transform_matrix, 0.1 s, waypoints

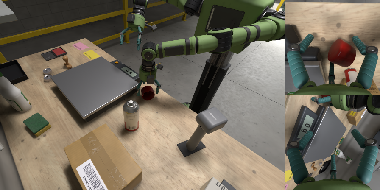R 508 -254 1110, 59 38 -71, 11 83 54, 102. L 538 -108 925, 0 0 -100, -47 88 0, 102. Camera 963 283 1470, -50 -50 -71, -72 69 3
right matrix: -0.797 0.106 0.594 0.508 0.397 0.833 0.385 -0.254 -0.454 0.543 -0.706 1.110; gripper: 0.102
left matrix: -0.880 -0.474 0.002 0.538 -0.474 0.880 -0.001 -0.108 -0.001 -0.002 -1.000 0.925; gripper: 0.102

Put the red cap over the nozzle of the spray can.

right matrix: -0.798 0.107 0.593 0.508 0.394 0.837 0.379 -0.254 -0.456 0.536 -0.710 1.110
left matrix: -0.881 -0.473 0.004 0.538 -0.473 0.881 -0.003 -0.109 -0.002 -0.005 -1.000 0.925; gripper: 0.071
